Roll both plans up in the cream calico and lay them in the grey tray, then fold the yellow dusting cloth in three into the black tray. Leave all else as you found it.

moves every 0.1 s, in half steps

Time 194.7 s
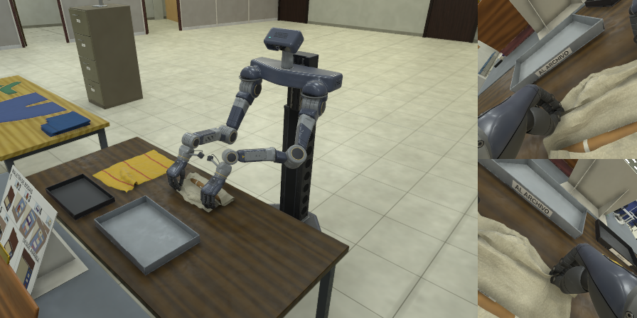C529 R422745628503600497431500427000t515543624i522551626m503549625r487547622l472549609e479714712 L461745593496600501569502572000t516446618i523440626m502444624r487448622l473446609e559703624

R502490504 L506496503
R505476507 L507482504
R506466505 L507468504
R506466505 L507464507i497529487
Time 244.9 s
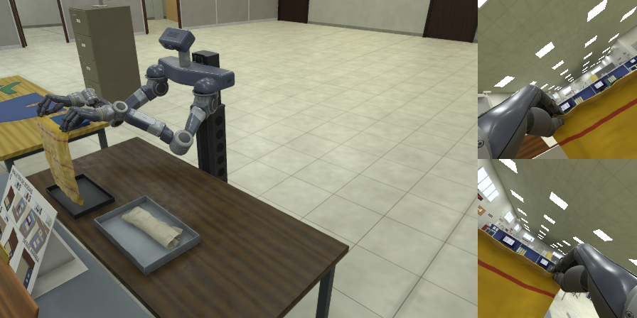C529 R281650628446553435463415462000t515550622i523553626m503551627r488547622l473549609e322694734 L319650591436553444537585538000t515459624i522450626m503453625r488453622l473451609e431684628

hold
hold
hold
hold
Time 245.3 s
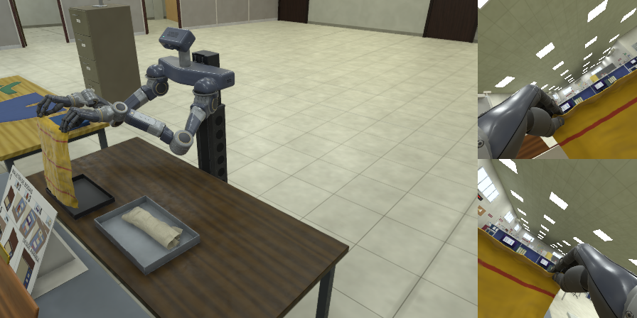C529 R281650628446553434463415462000t515550622i523553626m503552627r488547622l473549609e322694734 L319650591436553444537585538000t515459624i522450626m503453625r488453622l473451609e431684628

hold
hold
L503498500
hold
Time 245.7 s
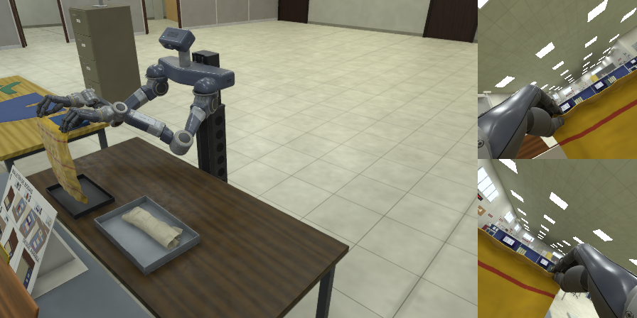C529 R281650628446553434463415462000t515550622i523553626m503552627r488547622l473549609e322694734 L319650591436553444537585538000t515459624i522450626m503453625r488453622l473451609e431684628

hold
hold
hold
hold
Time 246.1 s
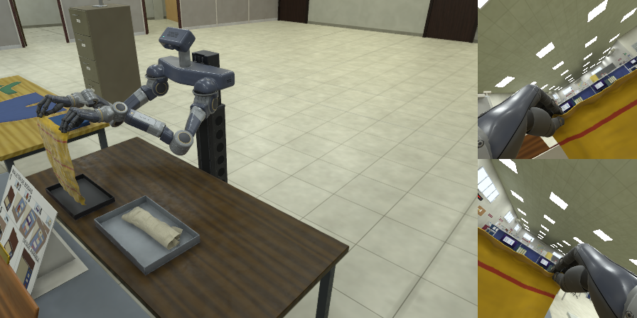C529 R281650628446553434463415462000t515550622i523553626m503552627r488547622l473549609e322694734 L319650591436553444537585538000t515459624i522450626m503453625r488453622l473451609e431684628

R504518504 L504518504
R509538511501500499500 L510538509501500499500
R521544522505500494500 L521544522507500495500
R531538534508500491500e502524524 L533538535510500493500
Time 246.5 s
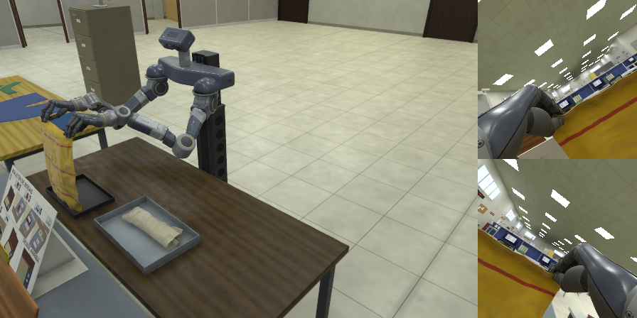C529 R284657631448556436461417460000t515550622i523553626m502552627r488547622l473549609e324699736 L322657594437556446539583541000t515459624i522450626m503453625r488453622l473451609e433689629

R539536544510500493500e501524528 L540536542509500490500
R540536545511500491500 L541536544509500490500
R541544544511500491500 L540544542509500490500e527522503
R540550542511500491500 L540548542509500490500e528524504
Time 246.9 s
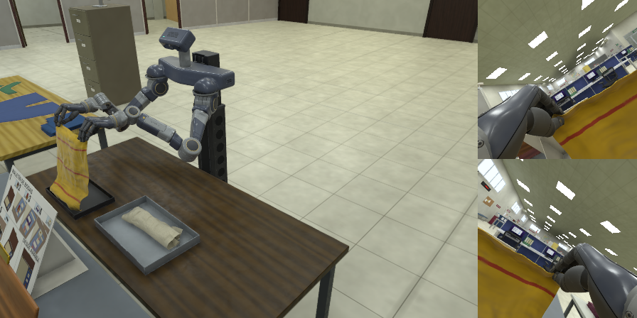C529 R293667641452564440456423454000t515550622i523553626m502552627r488547622l473549609e325705742 L331667603442564450545577546000t515458624i522449626m503453625r488453622l473451609e439695629

R540552542509500490500 L541552541509498490500e527530509
R539550544509500490500 L540552542508500491500e527532514
R540552542510500493500 L540552542508500491500i496528485e528532517
R536554538510500493500 L537552537508500491500e525532517
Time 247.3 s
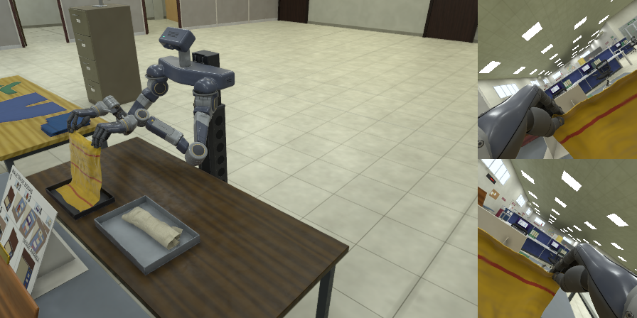C529 R300677649455570444451429450000t515550622i523553627m502552627r488547622l473549609e330714749 L339677611445570454549571550000t515458624i522449626m503453625r488453622l473451609e446702632

R515558516510500493500 L515558516508500491500e515528516
R488560489508500494500 L490560491507500493500t507458474e505520513
R468554467 L469556466e495510509
R457548458 L459548456e486502503
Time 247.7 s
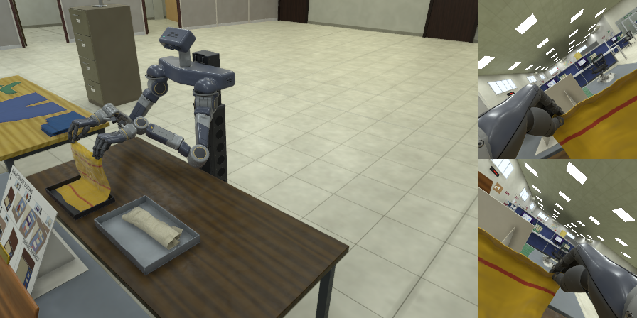C529 R298691646459575448448433446000t515550622i523553627m502552627r488547622l473549609e334718751 L337691609449575457552566554000t515458624i522450626m503453625r488453622l473451609e447706635

R454542455 L456544454e480498501
R454540455500500500500 L456542454500500500500
R456540454 L456540454
R454542452 L455540451501500501500
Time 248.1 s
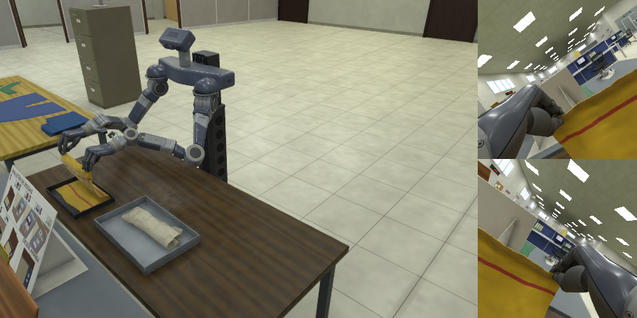C529 R289700637459575448448434446000t515550622i523553627m502552627r488547622l473549609e333716748 L328700600449575458553566554000t515458624i522450626m503453625r488453622l473451609e443706636

R454542452501500499500 L455540451
R453542454 L454542452500500500500e460484499
R453540454 L454542452e457480499
R456540454 L456540454500500500500
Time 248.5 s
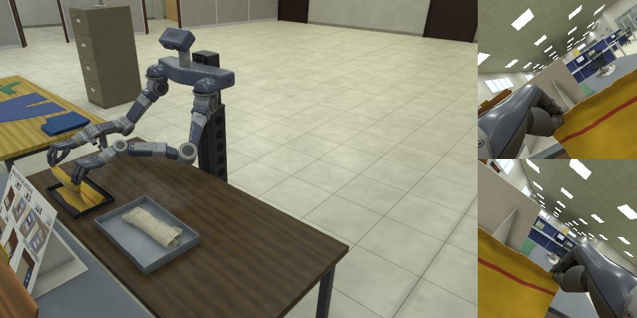C529 R278711626460576449447435445000t515550622i523553627m502552627r488547622l473549609e331712741 L316711588450576458553565554000t515458624i522449626m503453625r488453622l473451609e435703636

R456540454 L457540452
R456540454499500499500 L457540452500500500500
R460544458503500497500 L460544458503500497500
R469546469505500494500 L470546467505498494500
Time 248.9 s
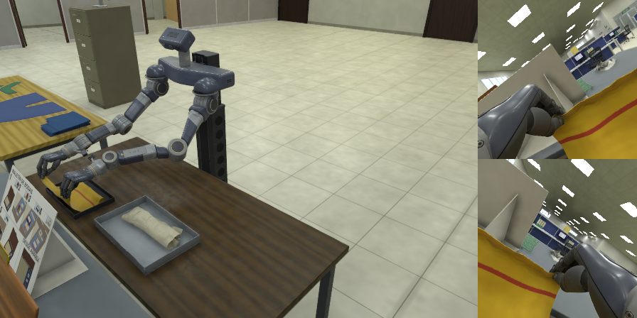C529 R270720617460577450447436445000t515550622i523553627m502552627r488547622l473549609e332705731 L308720580451577460554563555000t515458624i522449626m503453625r488453622l473451609e423699638

R496540499509500490500 L497538494510498493500
R522532526514500488500 L524530524514500488500
R537526542516500485500e487514532 L540526539516500485500e533504484
R541524544518500484500e489512530 L543526542518500484500e532502486
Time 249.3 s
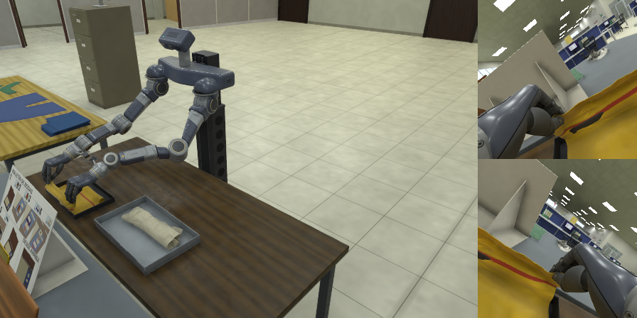C529 R272729620468584457441446439000t515550622i523553627m502552627r488547622l473549609e330705733 L311729583458584467559553561000t515458624i522449626m503453625r488453622l473451609e425699637

R538526541518500484500e494512524 L540526542516500482500e526504489
R536526538518500484500 L537526540515500484500e522506493
R534524537516500485500 L535522535516500485500e517504494
R532518533515500484500 L532518533516500485500e513500495
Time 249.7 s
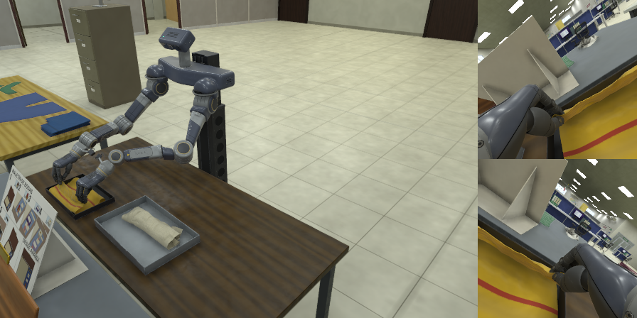C529 R282736630479593469435463433000t515550622i523553627m502552627r488547622l473549609e330709738 L320735592469593479565537567000t515458624i522449626m503453625r488453622l473451609e431701636

R530516530515500484500 L530516530515500484500e507498495
R525512529515500487500 L527514527514500485500m503513492e504496496
R524512527514500488500 L524512524514500488500
R522512523514500488500 L524510524514500488500
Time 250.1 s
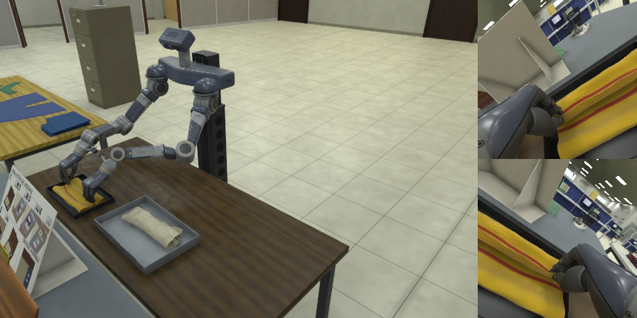C529 R288739636489597479432477430000t515550622i523553627m502552627r488547622l473549609e330710741 L326739598479597489568523570000t515457623i522449626m503452626r488453622l473451609e433701635

R521510522514500488500 L522510523512500487500
R518506519511498491500 L518508519509500490500
R510502512505498494500 L512504511505500494500
R506502505503500497500 L504500504503500497500
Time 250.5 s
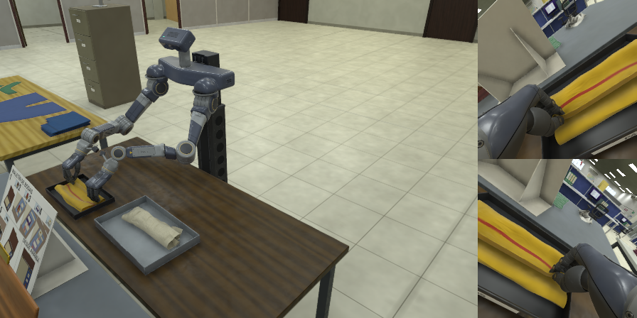C529 R291741639495599485431485429000t515550622i523554627m502552627r488547622l473549609e330710741 L329741602485599495569514571000t515457623i522449626m503452626r488453622l473451609e434701635

R501500501 L501498501
hold
hold
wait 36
R502496504t506532479i495473487m503485492r500501500l499502500 L503496503t506462477i496526486m502512493r500499500l499499501
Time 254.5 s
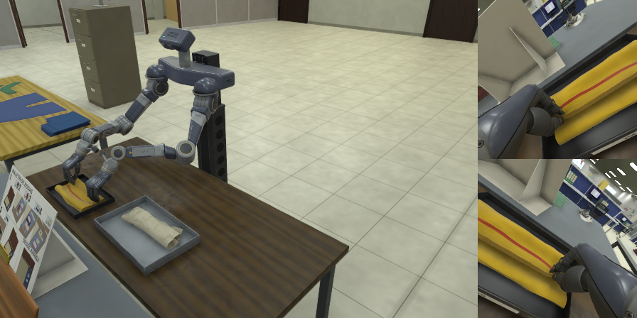C529 R291741639495599485431486429000t515550622i523554627m502552627r488547622l473549609e330710741 L329741602485599495569514571000t515457623i522449626m503452626r488453622l473451609e434700635

R503496506t502510494i497490496m501502498r498514503l494514503 Lt503483492i499507497m500495499r498485503l496487503
R503496506t500471505i500519502m500527501r498533503l496533502 L504494504t500521502i500473502m500467502r498467503l498473503
R503494506t500449503i500534500m501536499r500542499l500538498 L506494505t500543501i501460500m500457500r500459500l501464499
R504494504t503447501i499536498m502534498r501530497l503527496 L506494505t500548501i499465499m501466499l502471496
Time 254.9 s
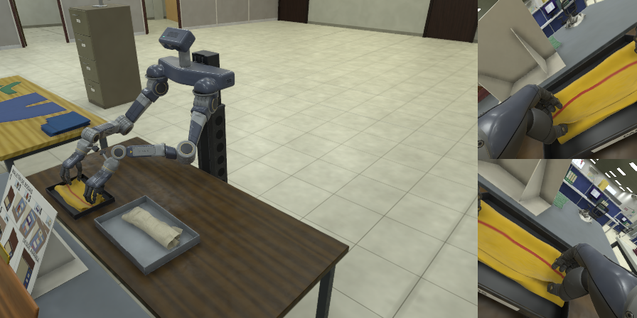C529 R291740639495599485431486429049t515516626i523578628m502581627r486585624l469585610e330710741 L330740602485599495569514571052t515484626i523418628m503416627r486416624l471418611e434701634

R506492505t501471498i498525497r502514497l502514496 L504492504t500528499i498479497m501482498l501485496
R506476505499500501500t500492499i498511498r501506499l503506498 L506476505499500501500t500509499r501493498l501491497
R505456507497500503500i499503499l502505498 L505456507497500503500i499497499l501493497
R506436508494500503500t500501500 L506438508496500504500e505480486
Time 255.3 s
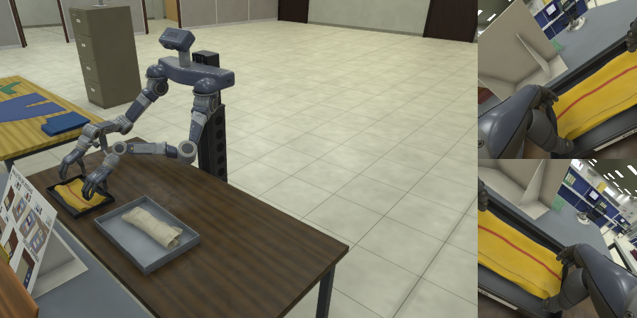C529 R292733640494598484432484429081t515499625i521594625m504594625r488594622l472595607e329710742 L331733603484598493569516571080t515501624i521406625m504406626r488405622l473407608e435700634

R507426510494500503500 L507426510496500504500l500497499
R513422512496500504500 L515422514496500504500
R521420519496500504500e483482501 L518420519496500504500
R528420529496500504500e483484506 L527420527496500504500
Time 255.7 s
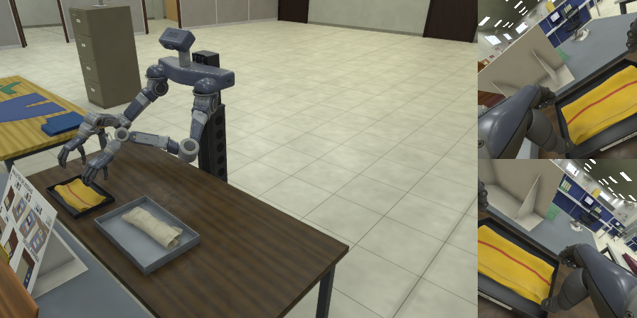C529 R295717643490598480432479430080t515499624i521594625m504594625r488595622l472596607e327707742 L334717606480598490568521571080t515501624i521406625m504406626r488405621l472404607e438696631

R536420538497500503500 L536420538494500503500
R544424546497500503500 L545424549496500502500e521482486
R549428553497500503500 L549428553497500503500e521480486
R550432552497500503500 L550432552
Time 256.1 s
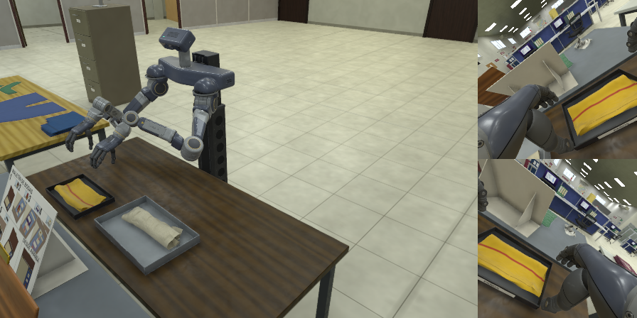C529 R305700653488597477433475430080t515499624i521594625m504594625r488595622l472596607e325706745 L343700616478597487567525570080t515501624i521406625m504406626r488405621l472404607e442692628

R547438549 L546436548499500501500
R537452540499500501500 L536450538
R525466526 L524468527500502500500
R513484512 L512484514
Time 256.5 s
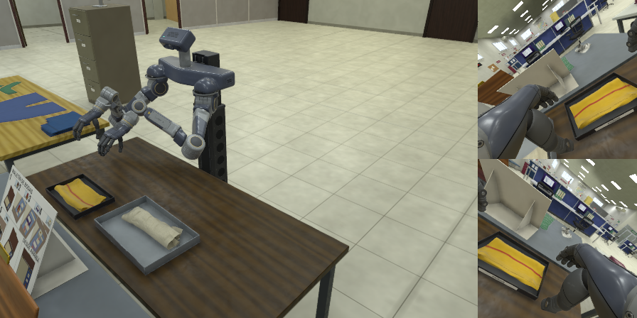C529 R311691660486596476433473431080t515499624i521594625m504594625r488595622l472596607e323704745 L350691623477596486567526569080t515501624i521406625m504406626r488405621l472404607e444689626

L504494504500500500500
hold
hold
R500498503
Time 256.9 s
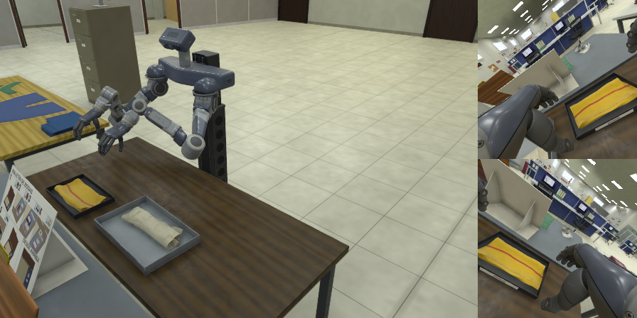C529 R312691660487596477433474431080t515499624i521594625m504594625r488595622l472596607e323704744 L350691623477596486567526570080t515501624i521406625m504406626r488405621l472404607e444689626

hold
hold
hold
hold
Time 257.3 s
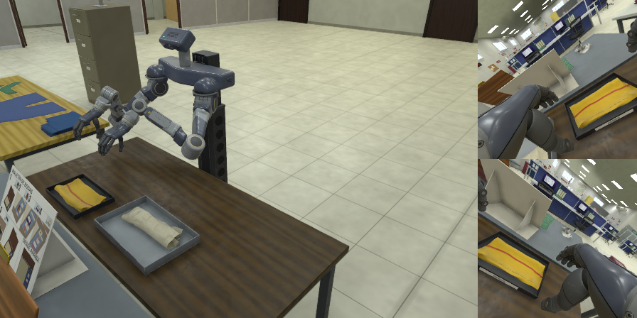C529 R312691660487596477433474431080t515499624i521594625m504594625r488595622l472596607e323704745 L350691623477596486567526569080t515501624i521406625m504406626r488405621l472404607e444689626

hold
hold
hold
hold
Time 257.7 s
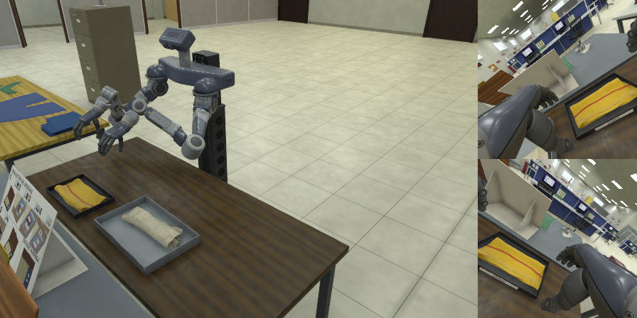C529 R312691660487596477433474431080t515499624i521594625m504594625r488595622l472596607e323704745 L350691623477596486567526570080t515501624i521406625m504406626r488405621l472404607e444689626

done
